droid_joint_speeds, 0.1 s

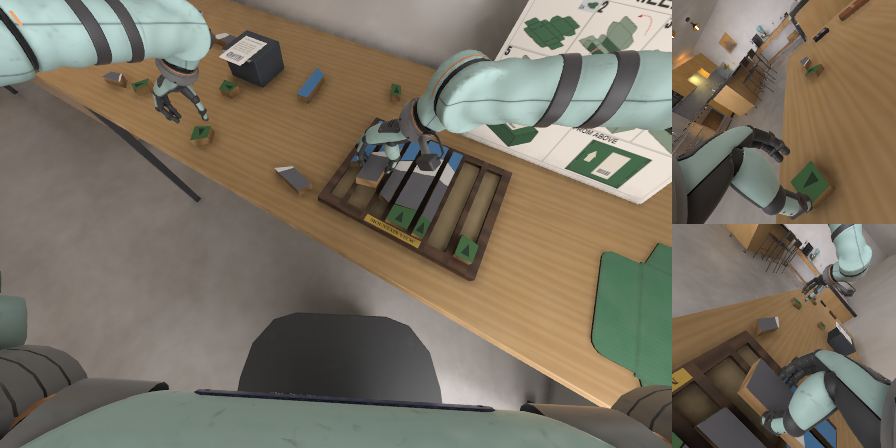R joints 100 62 -86 115 97 -51 31, 497 -60 867, -2 -4 -100, 48 88 -5, 37, tips 12 15 104, 21 64 105, 5 65 105. L joints 108 60 -106 74 118 -111 164, 622 373 867, 0 0 -100, 4 -100 0, 53, tips 13 -6 105, 20 -72 105, 6 -72 105. Torso joints 153. Base. Camera 193 5 1240, 41 3 -91, 5 -100 -1

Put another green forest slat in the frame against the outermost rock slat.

[-0.18, -0.08, -0.07, -0.01, -0.45, 0.11, 0.21, 0.72, 0.000, 0.000, 0.000, 0.000, 0.000, 0.000, 0.000, 0.000, 0.000, -0.27, -0.09, 0.01, -0.03, -0.24, 0.28, 0.00, 0.34, 0.000, 0.000, 0.000, 0.000, 0.000, 0.000, 0.000, 0.000, 0.000, 0.000, 0.000, 0.000, 0.00]
